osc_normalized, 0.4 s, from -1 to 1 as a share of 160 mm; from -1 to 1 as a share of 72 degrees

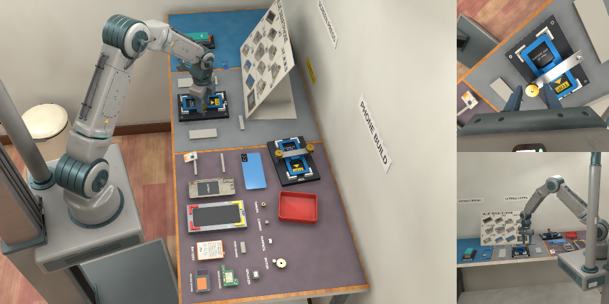R 498 313 69, 0 1 -100, 71 70 0, 43. Base. Camera 183 -794 1238, 22 58 -78, 94 -35 0

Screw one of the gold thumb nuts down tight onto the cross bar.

[0.001, -0.004, 0.003, 0.000, -0.009, 0.665, 0.22, 0.000, 0.000, 0.000]
